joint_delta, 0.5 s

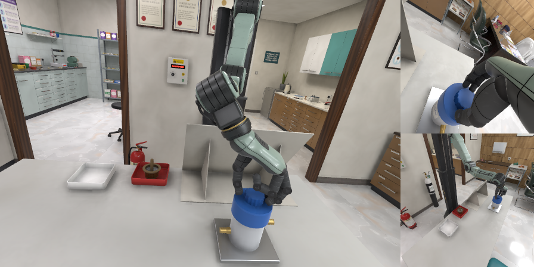R joints 17 38 57 37 -94 -86, 694 -59 162, 0 0 -100, 30 96 0, 53, tips 20 20 149, 31 92 150, 9 92 150, -13 49 80. Torso joints 837. Base. Camera 1063 -243 445, -93 9 -35, 5 99 10

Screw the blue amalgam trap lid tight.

R498498506495501509486t500507500i500492500m500492500r500500500 B500500500
